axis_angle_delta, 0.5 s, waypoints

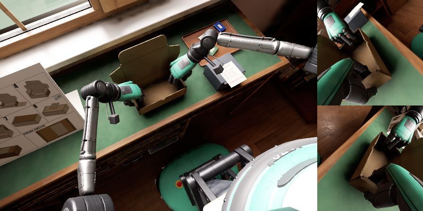R 471 -47 815, 3 -4 -100, 4 100 -4, 4, tips 15 41 124, 23 60 124, 6 60 123, -10 43 55, -22 42 51. L 473 167 816, 5 4 -100, -1 100 4, 4, tips 16 -38 124, 23 -57 124, 6 -57 124, -10 -43 56, -22 -42 51. Base. Camera 176 174 1476, 34 -12 -93, -45 -89 -5

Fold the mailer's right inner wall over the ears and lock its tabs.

right position: -0.2 0.4 0.1; rotation: -0.86 -0.51 0.02 0.3; gripper: 0.0; thumb: 0.4 2.5 -1.2; index: -0.1 -1.0 -0.4; middle: 0.0 -1.0 -0.5; ring: 0.0 0.0 0.0; little: 0.1 0.0 0.0
left position: -0.2 0.3 0.0; rotation: -0.81 -0.59 0.03 0.4; gripper: 0.0; thumb: 0.2 -2.5 -1.1; index: -0.2 1.0 -0.4; middle: -0.1 0.9 -0.4; ring: 0.0 0.0 0.0; little: 0.1 0.0 0.0
base: 0.0 -0.1 0.0
